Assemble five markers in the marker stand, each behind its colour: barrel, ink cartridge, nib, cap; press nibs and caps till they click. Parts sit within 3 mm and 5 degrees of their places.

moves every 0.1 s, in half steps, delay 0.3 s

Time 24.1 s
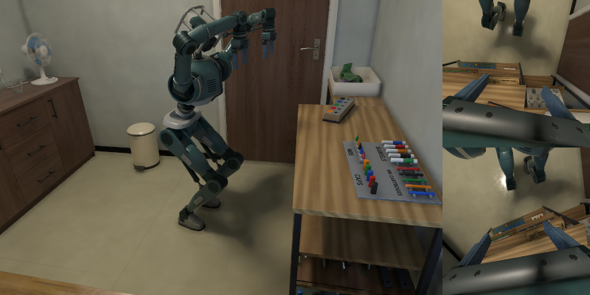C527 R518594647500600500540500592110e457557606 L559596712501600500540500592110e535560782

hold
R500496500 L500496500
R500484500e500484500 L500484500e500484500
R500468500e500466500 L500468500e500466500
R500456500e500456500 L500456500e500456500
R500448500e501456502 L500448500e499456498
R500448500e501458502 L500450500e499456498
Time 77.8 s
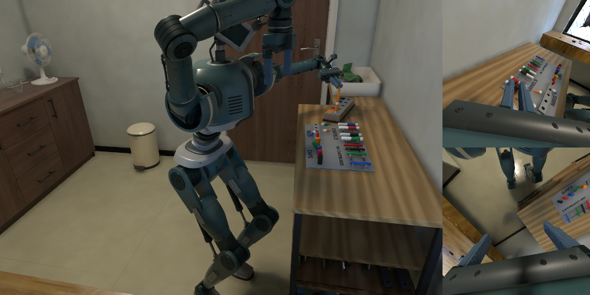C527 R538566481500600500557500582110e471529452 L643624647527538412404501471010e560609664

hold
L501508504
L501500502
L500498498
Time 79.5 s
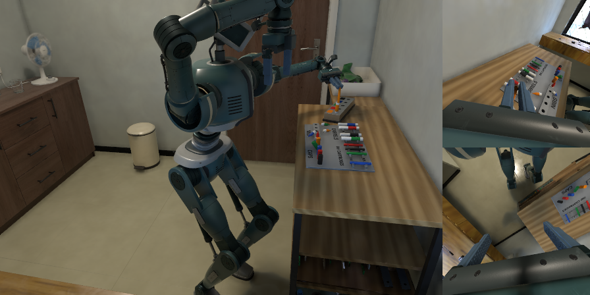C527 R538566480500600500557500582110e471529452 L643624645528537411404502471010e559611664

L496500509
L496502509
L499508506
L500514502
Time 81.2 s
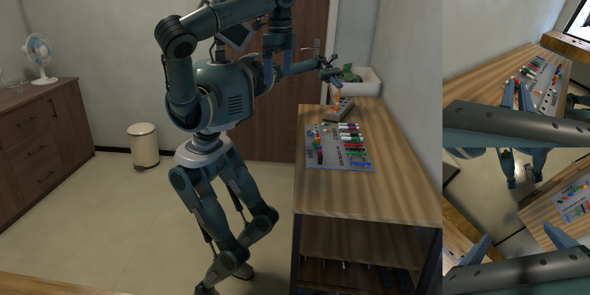C527 R538566481500600500557500582110e471530452 L644624647527539412404501471010e560609664

hold
hold
L501506502
L500500502
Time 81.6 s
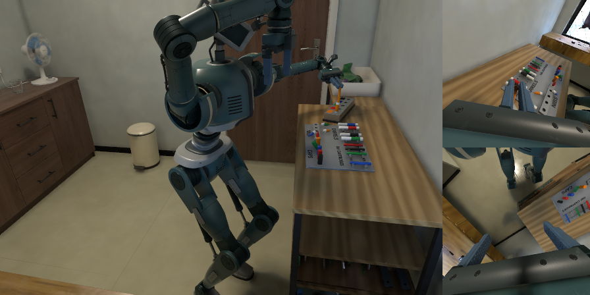C527 R538566480500600500557500582110e471529452 L644624647527537411404501471010e561609664

L496498501
L490498498
L488498497
L490502498
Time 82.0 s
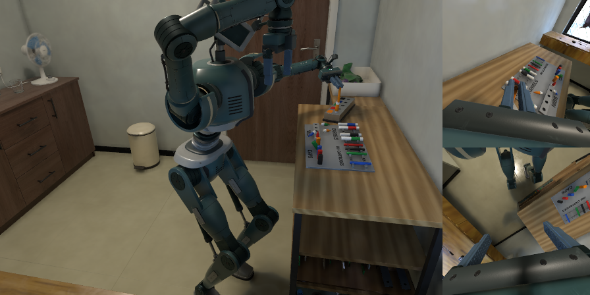C527 R538566481500600500557500582110e471530452 L644624647527539412404501471010e560609664

L494508499
L498514500
L500514500
hold
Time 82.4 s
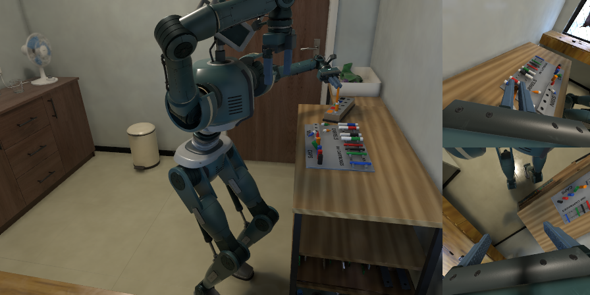C527 R538566481500600500557500582110e471529452 L642624647528539412404501471010e558610665

hold
L501506504e503508497
L501500504e502504499
L501498502
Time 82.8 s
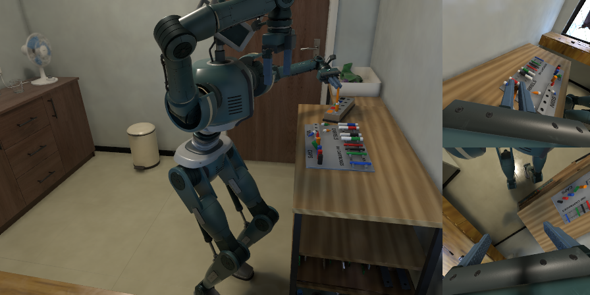C527 R538566480500600500557500582110e471529452 L642624646528537411404502471010e558611665

hold
hold
hold
L502494500502500500500
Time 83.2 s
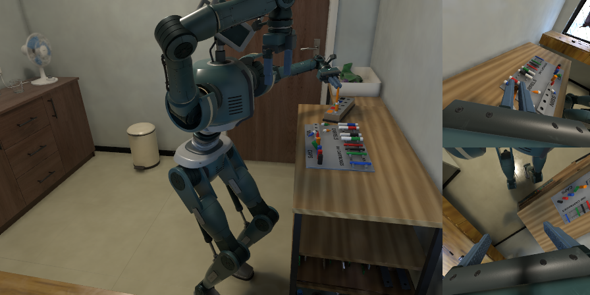C527 R538566481500600500557500582110e471530452 L642624647527539412404501471010e558611665

L503490503
L505494503506500501500
L507498506507500504500
L505500503
L502500500502500500500
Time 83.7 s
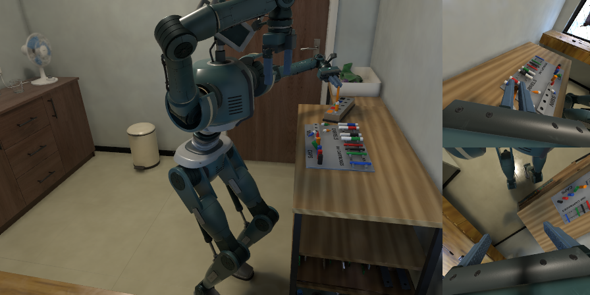C527 R538566481500600500557500582110e471530453 L642623647527540412404501471010e559610665

hold
hold
hold
hold
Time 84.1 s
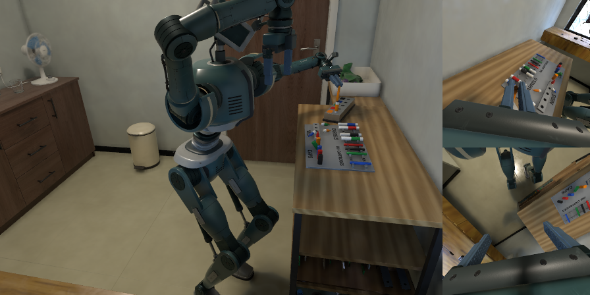C527 R538566481500600500557500582110e471530453 L643623647527543414404501471010e560609665

L502512500
L502522500
L502516500
hold
hold
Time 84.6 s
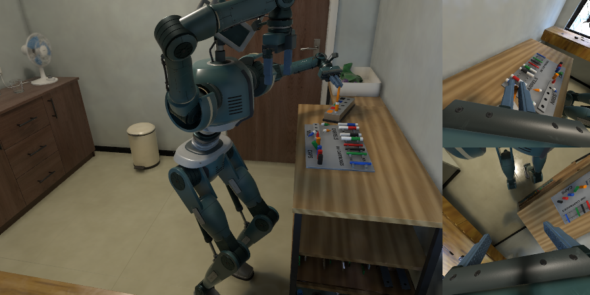C527 R538566481500600500557500582110e471530453 L643625647527543414404501471010e560609664

L500508502
L497508503
L500508500
hold
L504508499
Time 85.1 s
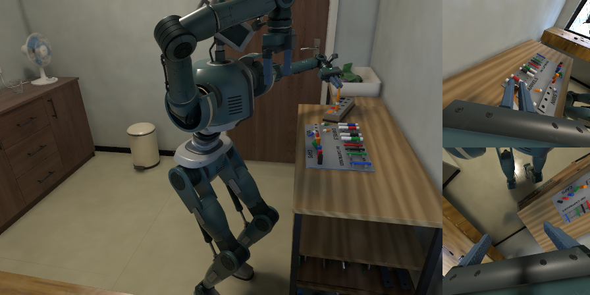C527 R538566481500600500557500582110e471530452 L643625647527542414404501471010e560609664

L506508501
L503508505
hold
hold
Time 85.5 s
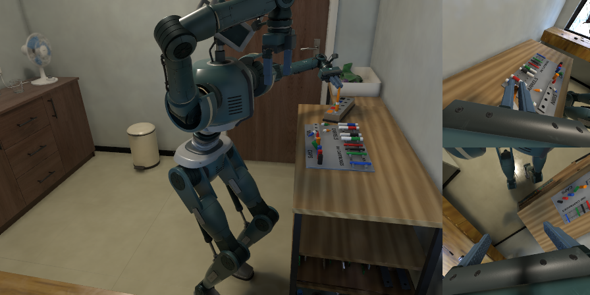C527 R538566481500600500557500582110e471530452 L644624647527542413404501471010e560609664

L498510500
hold
hold
hold
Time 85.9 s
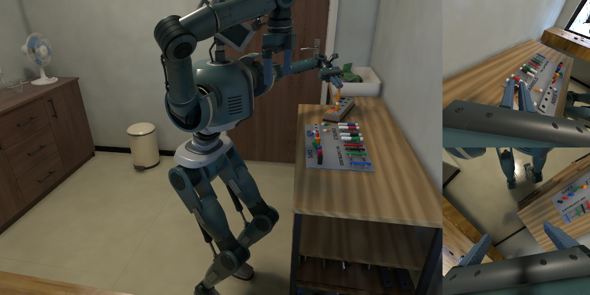C527 R538566481500600500557500582110e471530452 L644624648527542413404501471010e561608664

L501500502
L501494504
L501492502
hold
L500508498
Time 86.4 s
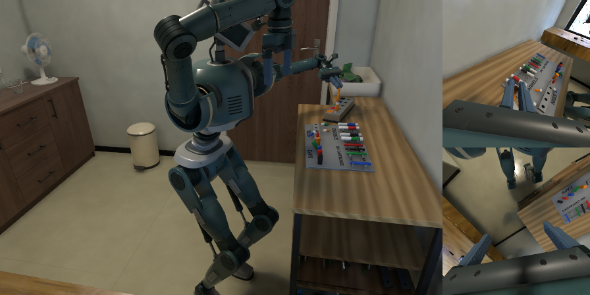C527 R538566481500600500557500582110e471530452 L643624648527543414404501471010e560609664

L500516500
L500512500
L500510502
hold
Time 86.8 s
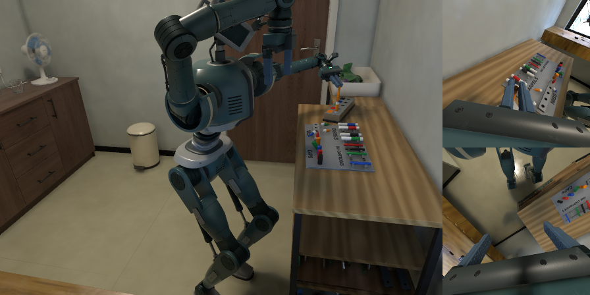C527 R538566481500600500557500582110e471530453 L644624648527543414404501471010e560608665

hold
L500504502
L500502502
L497502503
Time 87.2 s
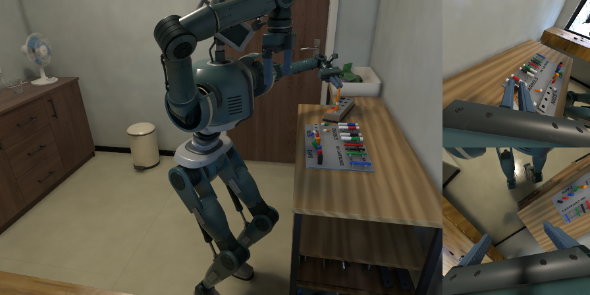C527 R538566481500600500557500582110e471530452 L643625648527542413404501471010e560608664

L495504503
L498504500
L503504497
L505504497
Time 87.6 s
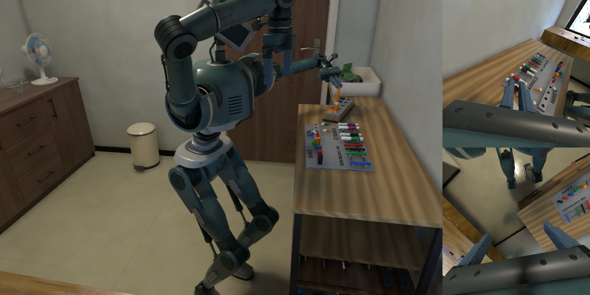C527 R538566481500600500557500582110e471530452 L643625648527543414404501471010e560609665

L506504501
L503506505
L501506506
L497506503
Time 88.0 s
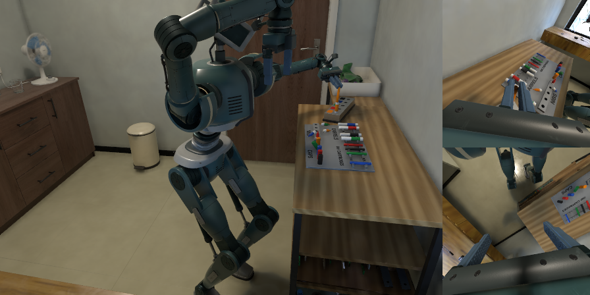C527 R538566481500600500557500582110e471530452 L643625648527543414404501471010e560608665

hold
L498506500
L500508500
L502508500
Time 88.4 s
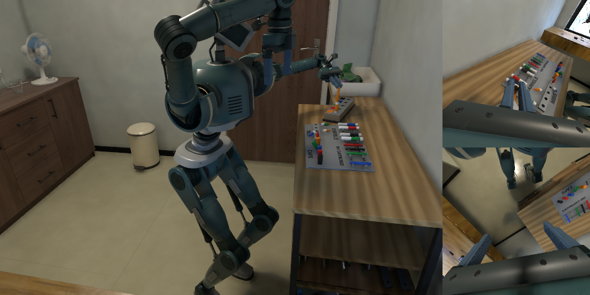C527 R538566481500600500557500582110e471530452 L643625648527543414404501471010e560608665

hold
L501510502
hold
hold
L504500501
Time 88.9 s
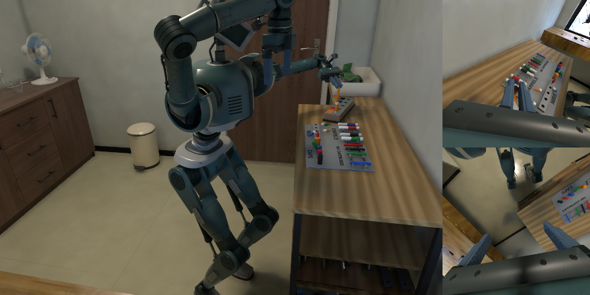C527 R538566481500600500557500582110e471530452 L643625648527542413404501471010e560608665

L506494501
L506492499
L502496499
L500508500
L500516502
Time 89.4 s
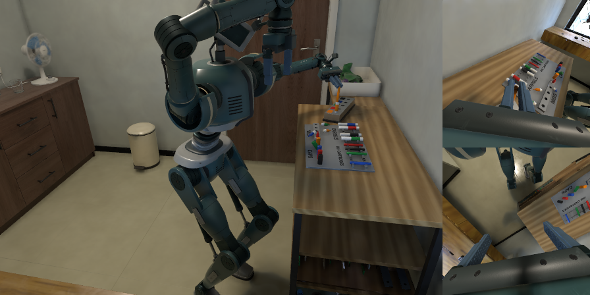C527 R538566481500600500557500582110e471530452 L644624648527543414404501471010e560608665

L500512502
hold
hold
hold
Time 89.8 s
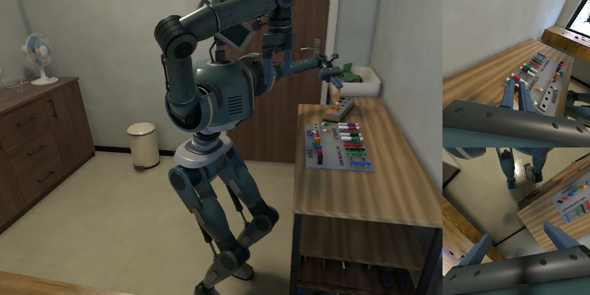C527 R538566481500600500557500582110e471530453 L644625648527543414404501471010e561608664

L500524500e501512496
L500546500
L500562502
L499566504
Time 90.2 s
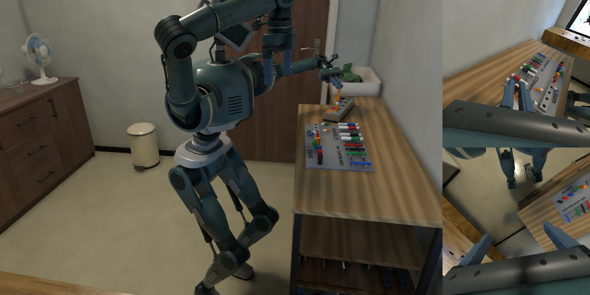C527 R538566481500600500557500582110e471530453 L644625648527543414404501471010e560608664

L501568504
L500562502505500503514
L500546502
hold
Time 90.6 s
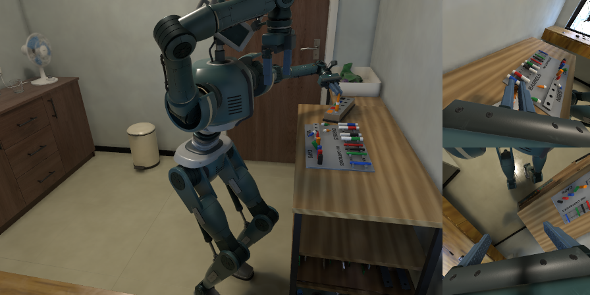C527 R538566480500600500557500582110e471529452 L644634648527541413404502471010e561610663

hold
hold
hold
hold
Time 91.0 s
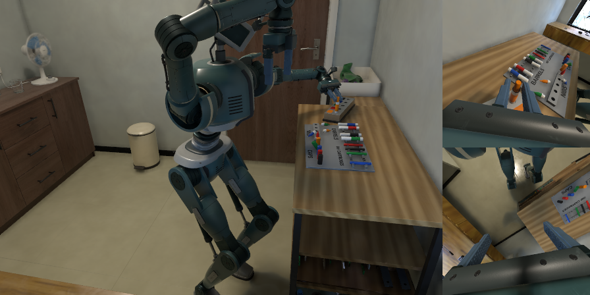C527 R538566481500600500557500582110e471529452 L644642648527544414404501471024e562612663

hold
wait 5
L497488495492500498500
L496478493488500497500
L497482495
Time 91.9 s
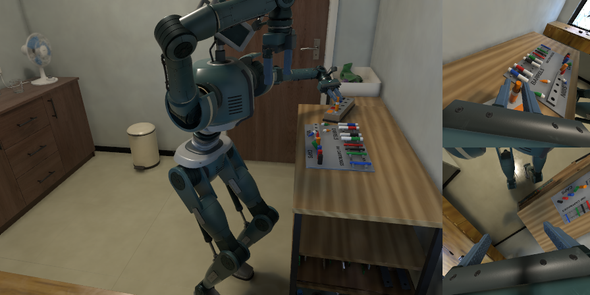C527 R538566481500600500557500582110e471529452 L644642648527544414404501471024e562612663

hold
hold
L500502500498500500476
hold
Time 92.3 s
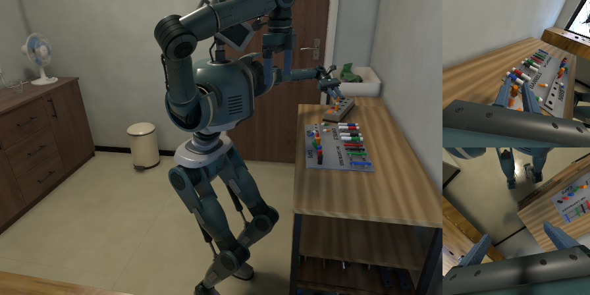C527 R538566481500600500557500582110e471529452 L644638647527539412404501471024e561612663

L500500500
hold
L500500500
L500506500
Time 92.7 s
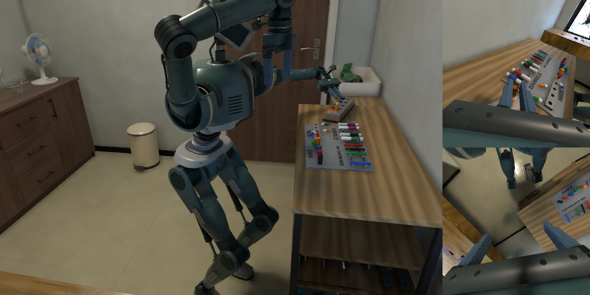C527 R538566481500600500557500582110e471529452 L644638647527538412404501471011e561613663

L500512500
L500512500
L500512500501500502500
hold
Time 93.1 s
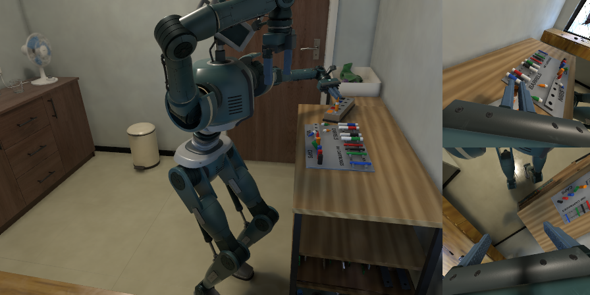C527 R538566481500600500557500582110e471529452 L644639647527538412404501471010e561613663

hold
hold
L500500502
L500486502
L500474500
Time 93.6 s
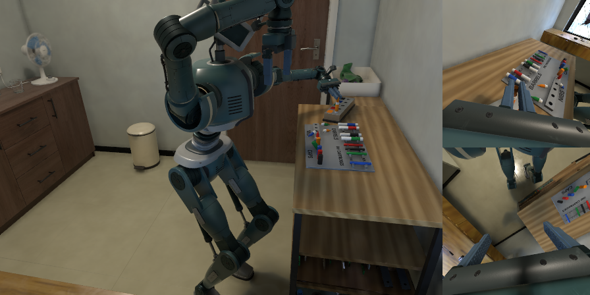C527 R538566480500600500557500582110e471529452 L644639647527538411404501471010e561613663

L500470500
L500480500
hold
hold
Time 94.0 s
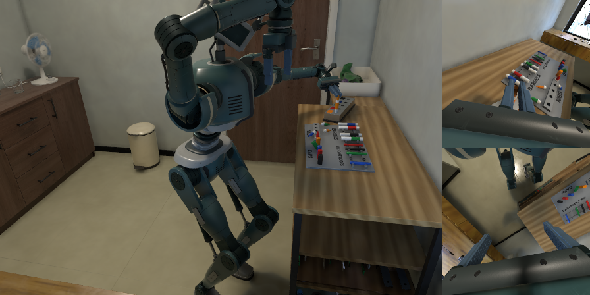C527 R538566481500600500557500582110e471529452 L644635647527539412404500471010e561612663

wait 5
L500500502
L498500501
L499500498
Le500508498
L502500499
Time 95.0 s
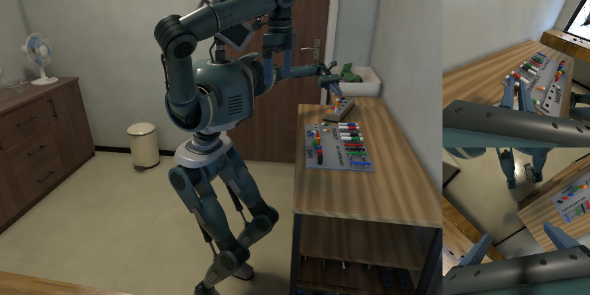C527 R538566481500600500557500582110e471529452 L644633647527538412404500471010e560611664

L504500501
hold
L498500501
hold
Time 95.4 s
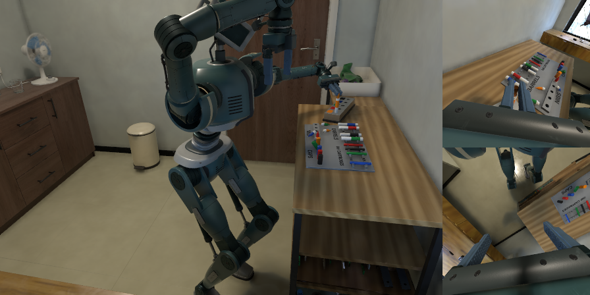C527 R538566481500600500557500582110e471529452 L644633647527539412404500471010e560612663

hold
hold
L500512500
L500522500
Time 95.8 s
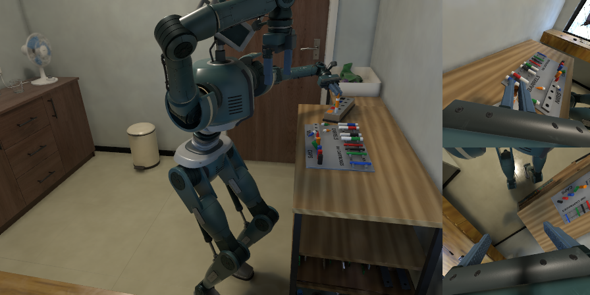C527 R538566481500600500557500582110e471529452 L644633647527539412404500471010e560612663

L500524500
L500522500
L500518500
L500514500
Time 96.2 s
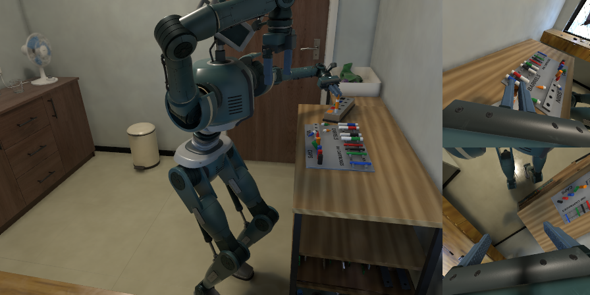C527 R538566481500600500557500582110e471529452 L644636647527538412404500471010e561613663

L500516500
L502520500
hold
hold
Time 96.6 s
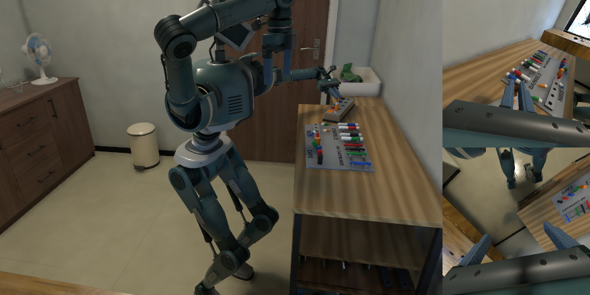C527 R538566481500600500557500582110e471529452 L644639647527538411404501471010e561613663

hold
L500508502
L500504502
L500502502
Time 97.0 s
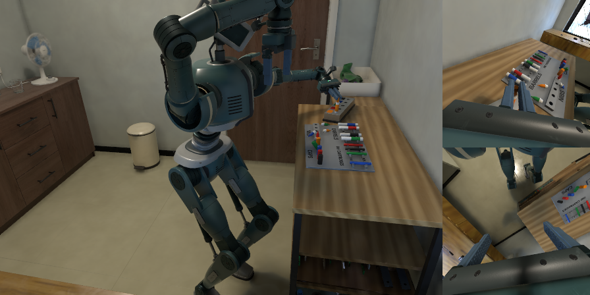C527 R538566480500600500557500582110e471529452 L644639647527537411404501471010e562613662

L500502502502500500518
hold
hold
hold
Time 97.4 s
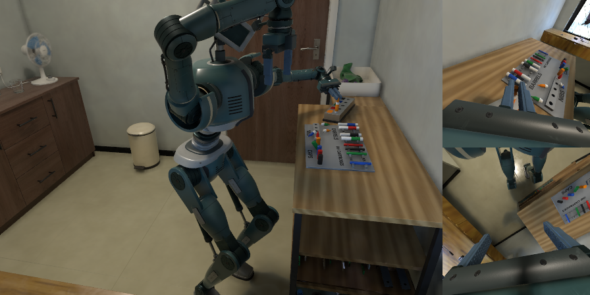C527 R538566481500600500557500582110e471529452 L644639647527538411404500471010e561613663

hold
hold
L490482522
L475468541504504501504
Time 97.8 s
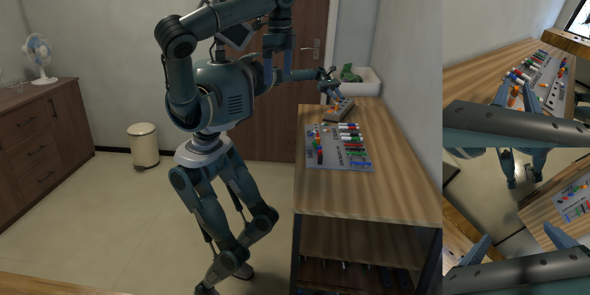C527 R538566481500600500557500582110e471529452 L644640647527538412404501471028e561613663

L440480533517514504500
L406498514533522508500e432498525
L384510502541526508500
L378516495546530507500e401482525
